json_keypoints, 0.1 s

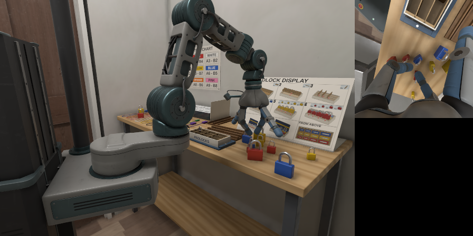R 563 60 903, 1 -8 -100, 100 6 0, 12, tips 0 -15 157, 124 0 138, 0 16 157, -124 0 138. Base. Camera 90 -571 1146, 26 94 -24, 96 -27 -4
{"arm": {"points": [561.6, 69.9, 1023.0, 546.4, 59.4, 903.4, 578.6, 61.3, 903.4], "thumb": [0.0, -15.4, 157.3], "index": [124.2, 0.0, 138.0], "middle": [0.0, 15.8, 157.3], "ring": [-123.9, 0.0, 138.2]}, "base": [0.0, 0.0, 0.000]}

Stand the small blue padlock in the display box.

{"arm": {"points": [561.7, 69.2, 1021.4, 546.7, 58.5, 901.7, 579.0, 60.4, 901.9], "thumb": [0.0, -15.3, 157.3], "index": [124.4, 0.0, 138.3], "middle": [0.0, 15.9, 157.3], "ring": [-124.2, 0.0, 137.9]}, "base": [0.2, 0.0, 0.000]}
